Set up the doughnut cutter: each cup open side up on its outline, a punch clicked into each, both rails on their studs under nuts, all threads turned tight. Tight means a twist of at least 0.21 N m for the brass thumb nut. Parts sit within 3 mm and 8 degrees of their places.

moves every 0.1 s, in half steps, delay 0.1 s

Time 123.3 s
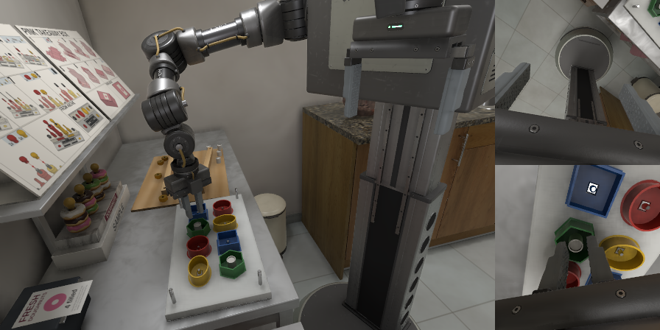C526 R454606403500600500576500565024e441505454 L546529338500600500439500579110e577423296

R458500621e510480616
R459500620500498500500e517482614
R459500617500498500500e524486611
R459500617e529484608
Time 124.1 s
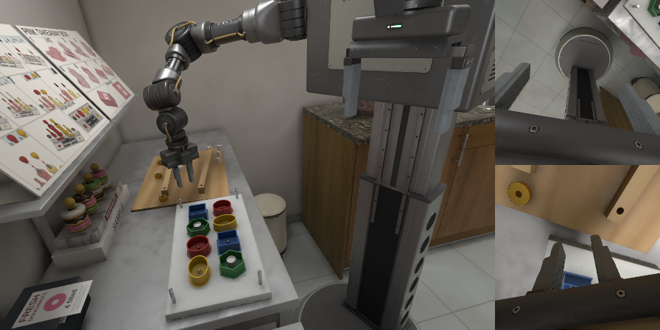C526 R438606447500600500575500566033e449499494 L546529338500600500439500579110e576423296

R459500620
R460498616500498500500
R458498619
R459500617
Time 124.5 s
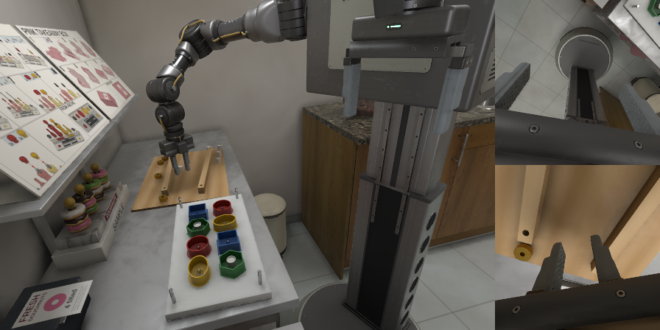C526 R430606470500600500574500567033e457497509 L546529338500600500439500579110e576423296

R459502617502498501500
R462506614
R466516599
R473528582
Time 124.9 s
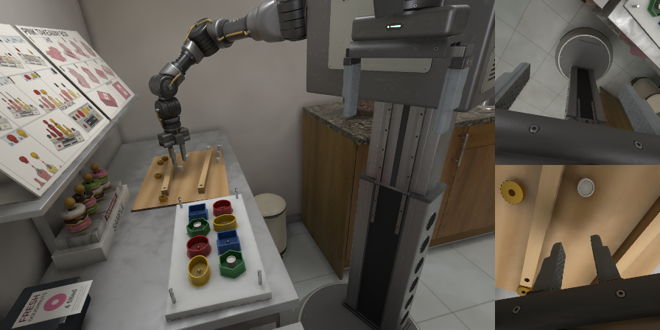C526 R422606492500600500573500568033e463497516 L546529338500600500439500579110e576423296

R482534550
R491532524
R496520505
R502508501
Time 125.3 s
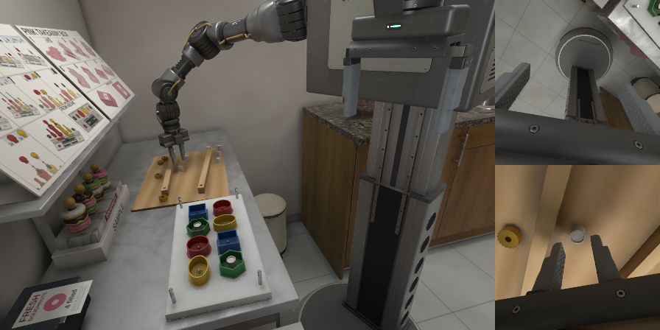C526 R418612504500600500573500568033e462499515 L546529338500600500439500579110e576422296

hold
hold
R500502500
R498514499
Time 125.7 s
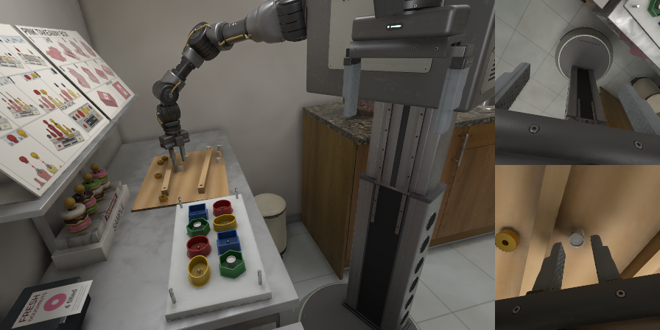C526 R418613504500600500573500568033e462500515 L546529338500600500439500579110e576422296

R498526499
R500532497
R503530500
R502520501
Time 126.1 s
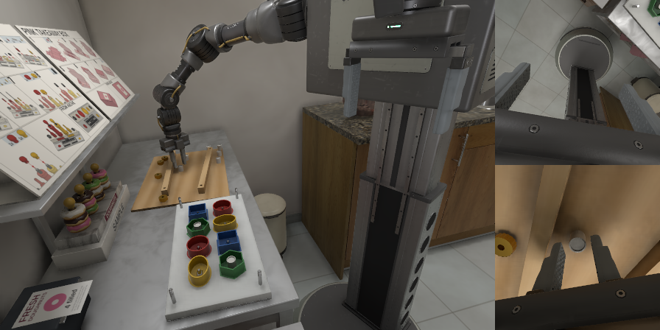C526 R418617504500600500573500568033e460502513 L546529338500600500439500579110e576423296

hold
hold
R501498498500498500467
hold
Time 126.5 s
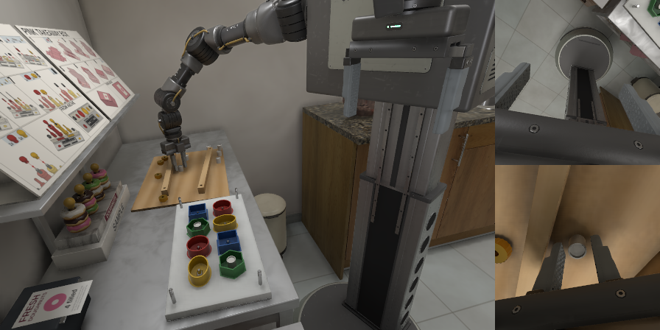C526 R418620504500600500573500568033e460504511 L546529338500600500439500579110e576422296

R500500500500500500500
hold
R502498501
R500488500
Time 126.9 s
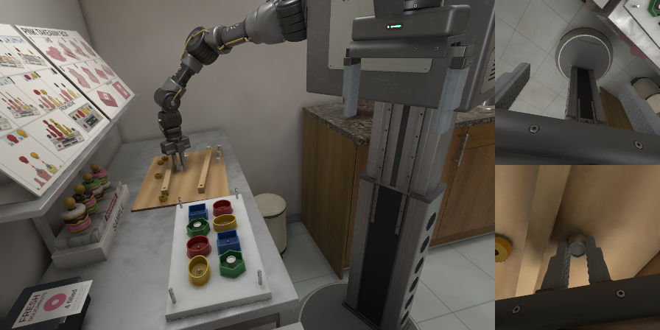C526 R418620504500600500573500568020e460504511 L546529338500600500439500579110e576422296

R500472500
R500454500
R500440497
R503434487500498500500
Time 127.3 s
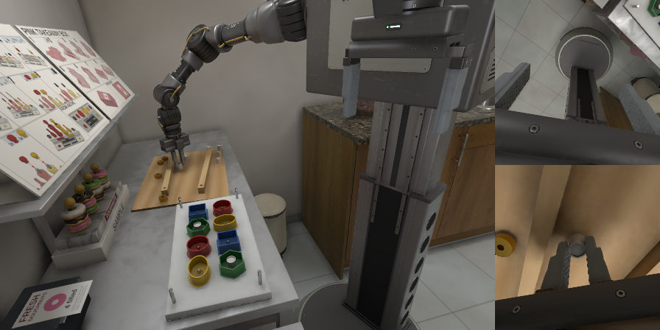C526 R418615504500600500573500568020e461501514 L545529338500600500439500579110e576423296

R509440471500494500500
R518458442498488499500
R525474417498484499500e491486495
R531488395500480500500
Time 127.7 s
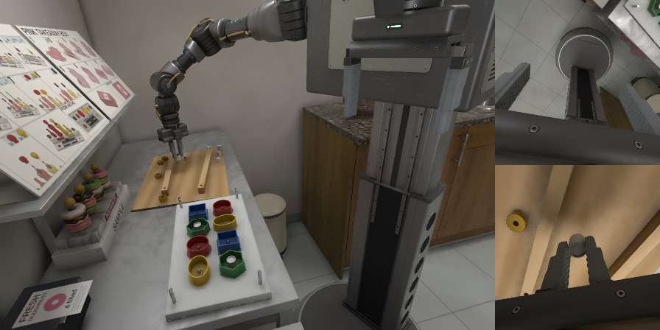C526 R420604499500600500571500571020e464496518 L546529338500600500439500579110e576423296

R533494386500478500500
R537500385501476498500
R537500382500476500500
R538502383500476500500
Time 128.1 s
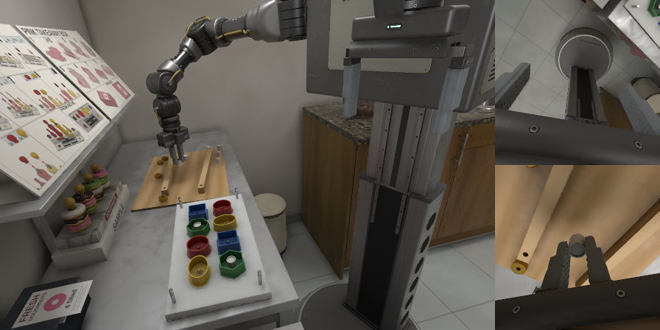C526 R426603478500600500560500580020e460496513 L546529338500600500439500579110e577423297

R535500383498476499500
R535500383498476499500
R535500383500478500500e456504419
R535500383500478500500
